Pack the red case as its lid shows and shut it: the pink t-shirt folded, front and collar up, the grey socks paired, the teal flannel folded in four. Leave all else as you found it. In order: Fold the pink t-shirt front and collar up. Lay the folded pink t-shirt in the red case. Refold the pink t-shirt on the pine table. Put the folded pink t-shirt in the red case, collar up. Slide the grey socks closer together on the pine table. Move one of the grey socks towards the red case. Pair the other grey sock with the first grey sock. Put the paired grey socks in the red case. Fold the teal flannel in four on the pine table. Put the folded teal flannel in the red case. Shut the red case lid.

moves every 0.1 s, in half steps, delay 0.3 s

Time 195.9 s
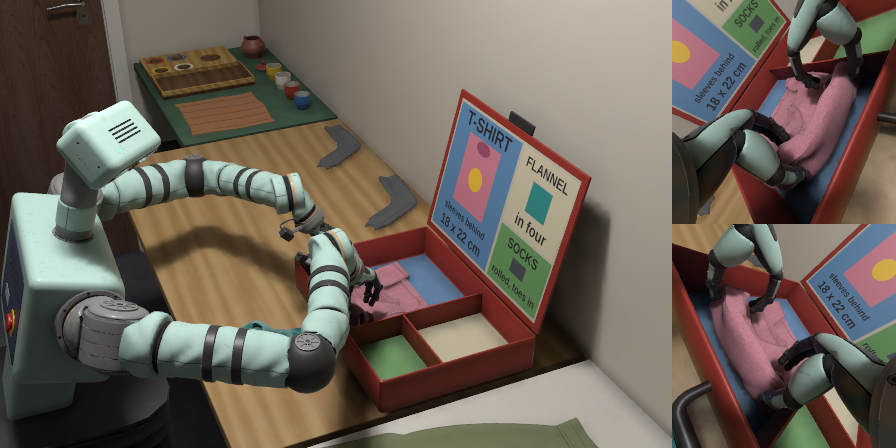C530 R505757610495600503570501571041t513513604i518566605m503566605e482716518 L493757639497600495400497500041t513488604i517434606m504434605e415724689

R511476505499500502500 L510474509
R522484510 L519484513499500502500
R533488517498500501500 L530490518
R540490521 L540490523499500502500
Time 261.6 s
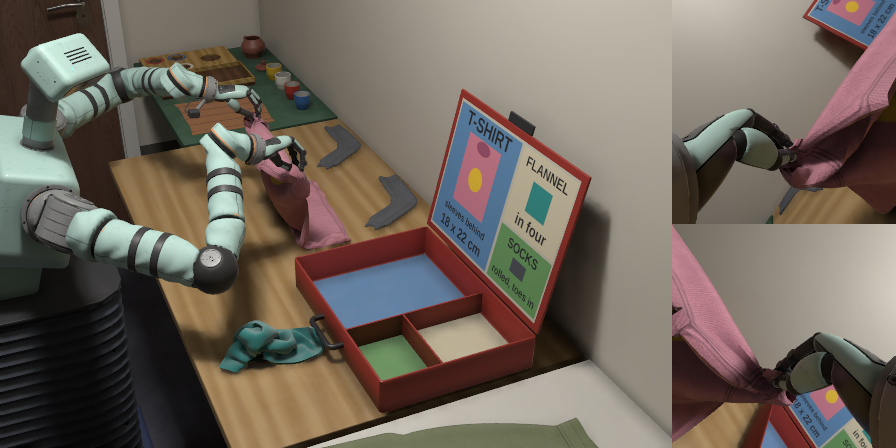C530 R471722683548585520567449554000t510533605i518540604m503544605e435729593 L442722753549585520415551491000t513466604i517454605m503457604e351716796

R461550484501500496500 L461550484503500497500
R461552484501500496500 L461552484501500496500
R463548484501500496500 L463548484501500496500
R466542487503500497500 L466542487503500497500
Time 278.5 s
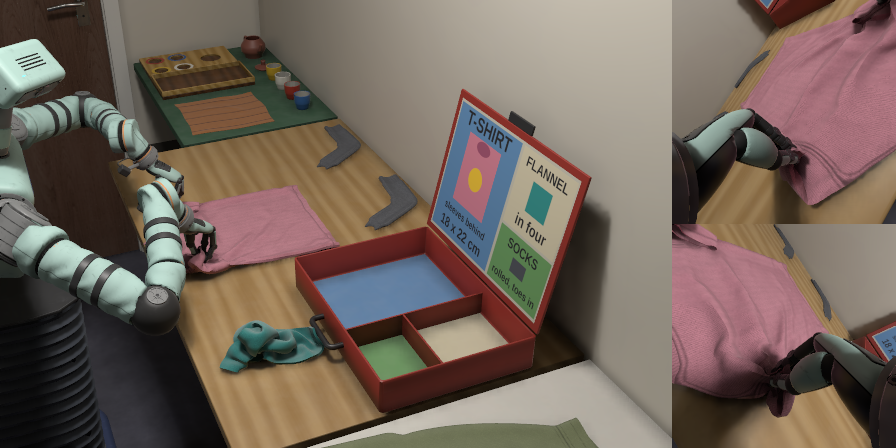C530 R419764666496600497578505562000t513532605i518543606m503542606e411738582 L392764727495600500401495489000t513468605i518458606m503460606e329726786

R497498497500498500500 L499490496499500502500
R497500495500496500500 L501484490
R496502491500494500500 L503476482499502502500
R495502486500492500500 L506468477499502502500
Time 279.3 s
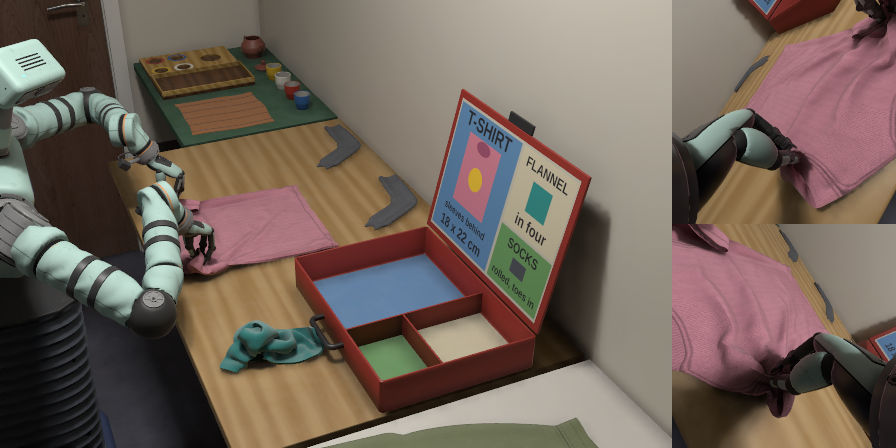C530 R418765664497600496574505567000t513532605i518543606m503541606e408739577 L394758722493600500401493490000t513468605i518458606m503460606e336722784

R497502489500492500500 L510474463
R498500491500492500500 L509482465499502502500
R497498495500494500500 L509490465
R498498499500496500500 L509498465499502502500
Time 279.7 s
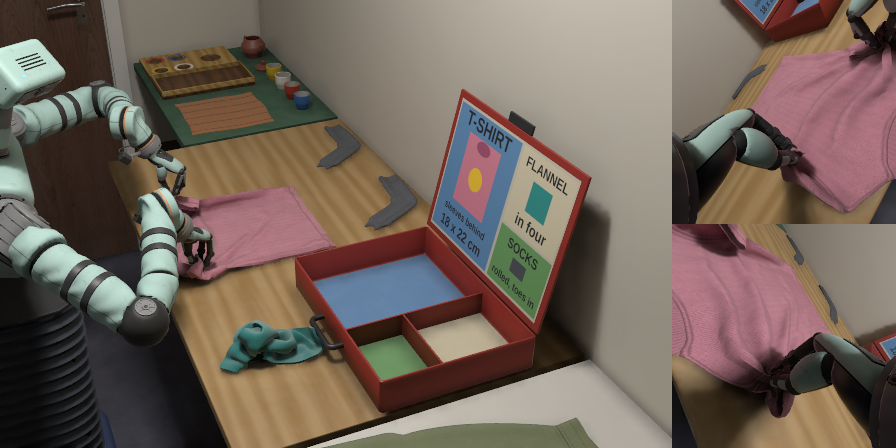C530 R418767661497600496570505571000t513532605i518543606m503541606e406740573 L396751714490600500401490491000t513468605i518458606m503460606e345716779

R498496499500496500500 L509504465499502502500
R498496499500496500500 L510508463499504502500
R498496499500496500500t505540475 L510510463
R498496499500496500500 L509510465499502502500
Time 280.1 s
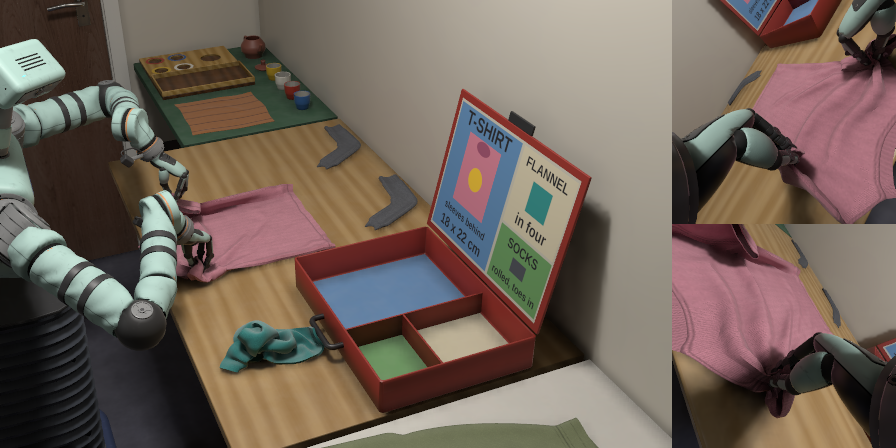C530 R418767660497600496567505574000t513532605i518543606m503541606e405740572 L399751706488599500401489493000t513468605i518458606m503460606e352715773

R498496499500494500500 L509512467499502502500
L508512469498502501500
R498498499500496500500 L508514471498502499500
R498498499500494500500 L506516470500502500500
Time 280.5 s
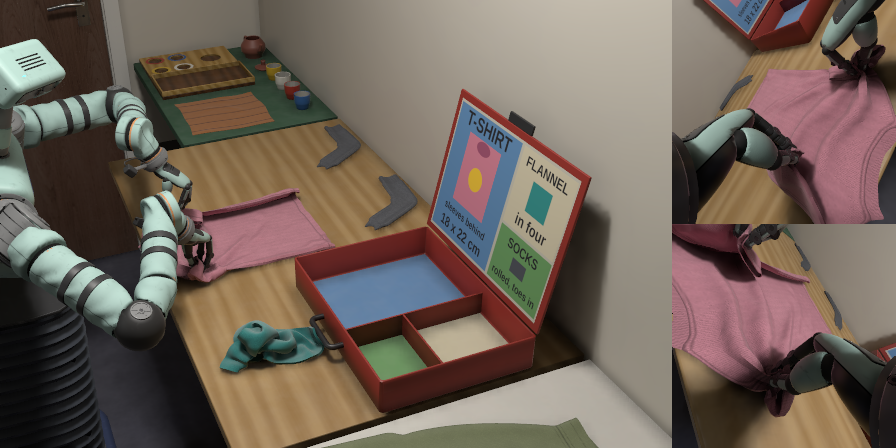C530 R418767660497600496564505576000t514532605i518543606m503541606e405739571 L401754698487599500401487495000t513469605i518458606m503460606e357716767

L508518471500502500500
R498496499500496500500 L507520473e512530476
R498496501500496500500 L507522475501502498500
R498496501500496500500 L506522477
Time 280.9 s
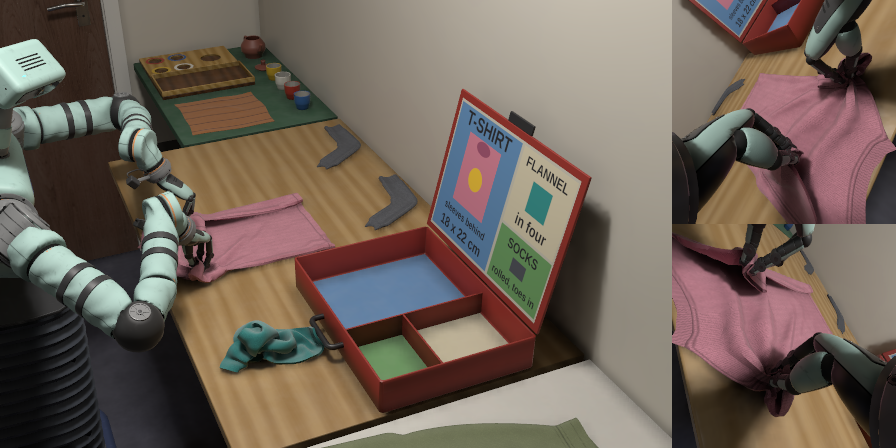C530 R418767659497600496562505578000t514532605i518543606m503541606e405740571 L404758691486599500401486496000t513469605i518458606m503460606e361719761

L504520478498502499500
R498498499501496498500 L503516482498504499500
L501510488
R498496501500498500500 L500506492
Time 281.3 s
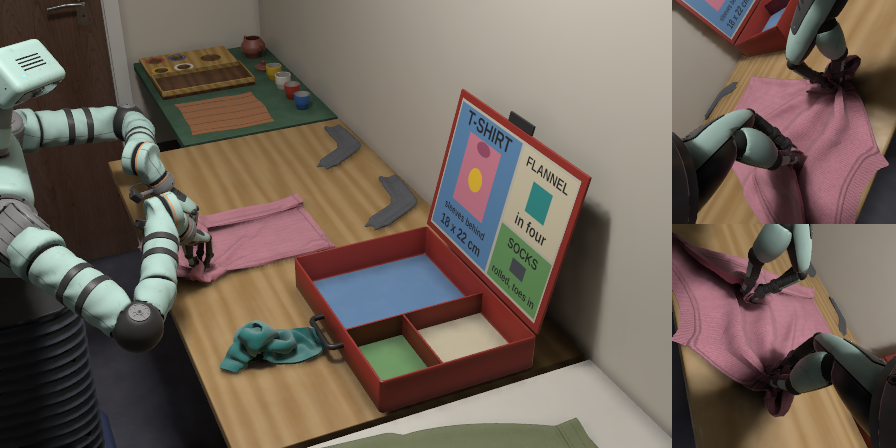C530 R418767659497600496560505580000t514532605i518543606m503541605e404740571 L406764686486599500401486498000t513469605i518458606m503460606e364724756

hold
hold
hold
hold
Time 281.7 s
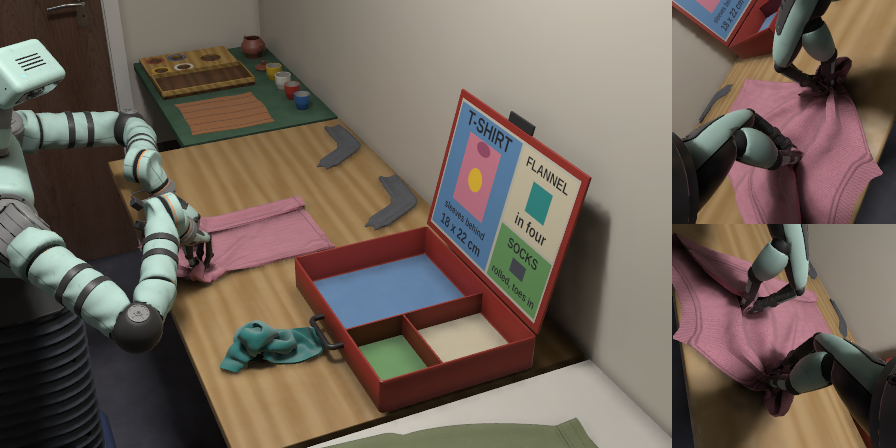C530 R418767660497600496558505581000t514532605i518543606m503541605e404740570 L406766684486599500401486499000t513469605i518458606m503460606e364726754

hold
L498496501
hold
L498496501
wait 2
Rt504536479i497476486m501489493 L498498501t505463478i497523486m501513491
R496496499t501516492i499494496m500503498 L498498501501500498500t502482491i499505497m500499497
R497496497500498500500t499491499i500516501m500518500 L498500499t500506498i500487500m500486500
R497498497t499481500i500522500m500522501 L498500499501500498500t500516500i500481500m500477501
R497498497500498500500t499477500i499522499m500519500 L498500499501500496500t500520500i500480499m500480499
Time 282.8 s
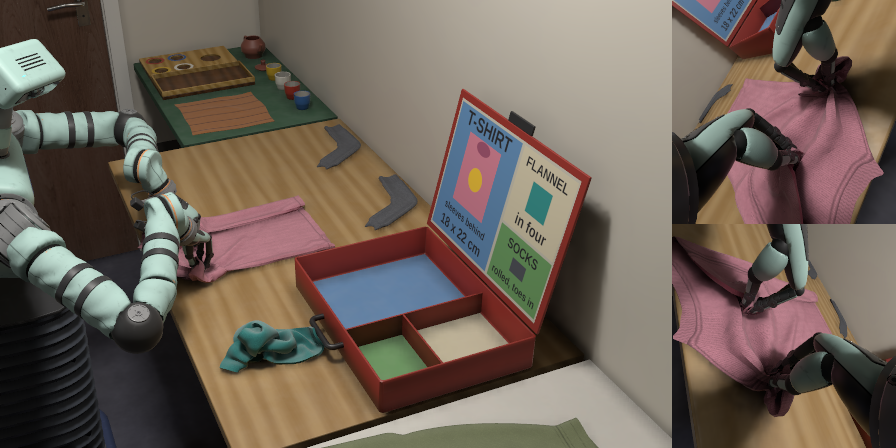C530 R418767659497600496558505581000t514532605i518544606m503542605e404740570 L406766684487599500401487499000t513468605i518456606m504458606e364726755

R495496497t500486500i499511499m500511500 L499502498t500513501i500489500m500490499
R495496497500498500500t500495500m500504500 L499502498499500498500t500504500i500497500m500498499
Ri500499500m500501500e498510501 L498500499499500498500
R496498499500498500500 L496500499499500496500
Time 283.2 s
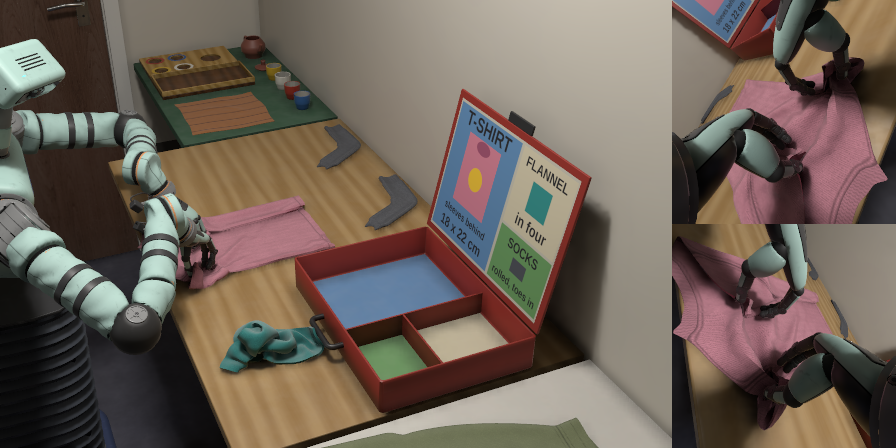C530 R418767658497600496557505582040t513513604i517566605m503565605e403739569 L407767684488599501401488499035t513484604i518437605m503437605e364727754

R494498498 L496502499
R497496497 L498500499501500498500
R496496499500498500500 L498498499501500498500
hold
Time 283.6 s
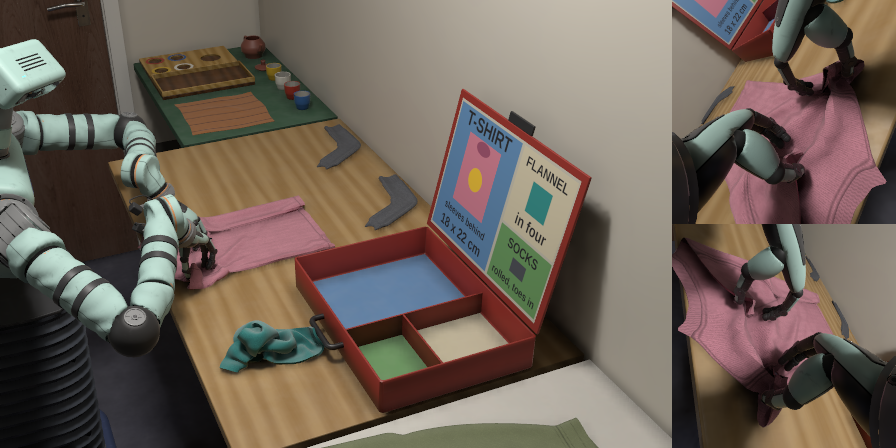C530 R417767658497600496556505583041t513512605i517566605m503566605e403740568 L407768683491600500400491499034t513484605i518437605m503437605e364728754

R498498501
hold
hold
R498486499500498500500 L497488503
R498474499500496500500 L497478503
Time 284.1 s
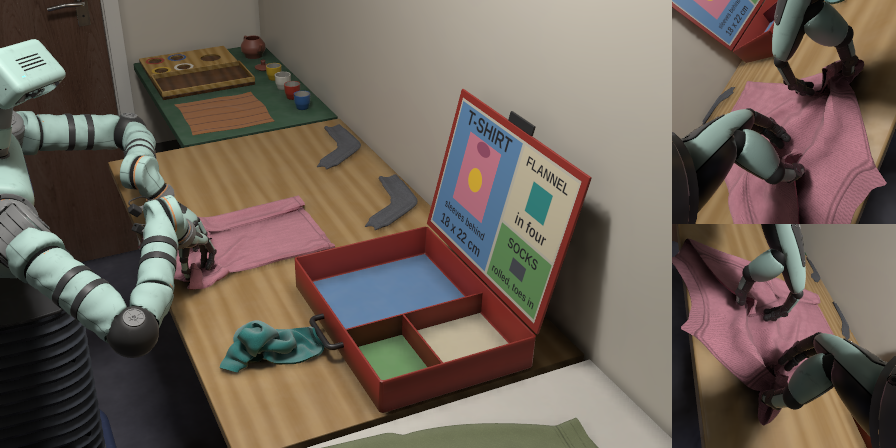C530 R417767658497600496555505583041t513512605i517565605m503566605e403740568 L407768683491600500400491499034t513484605i518437605m503437605e364728754

R500464500501496498500 L497466505
R502458499499494498500 L496458507
R502462501500492500500 L496458509
R502470501500492500500 L495460511
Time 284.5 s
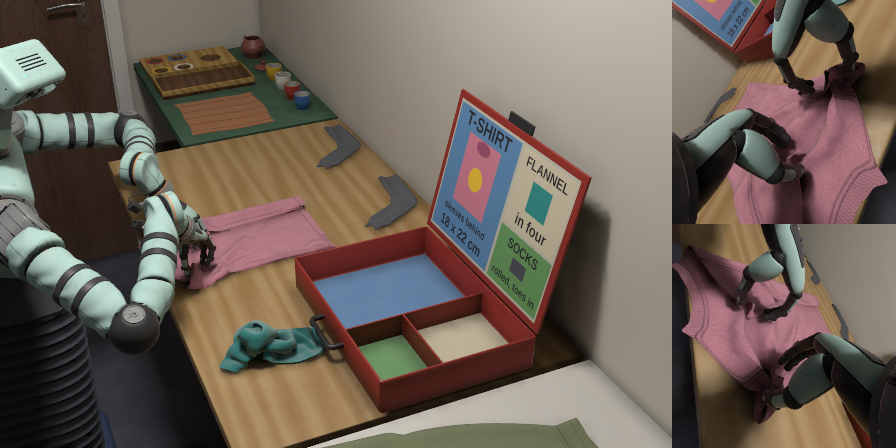C530 R417763657498600496553505585041t513512605i517565605m503566605e404737568 L407764684492600500400492499034t513484605i518437605m503437605e364725755

R504480501500484500500 L495466519500504500500
R506490502500472500500 L494470530500506500500
R507494504500466500500 L495472544500506500500
R509494506500466500500e503518513 L494472556500506500500
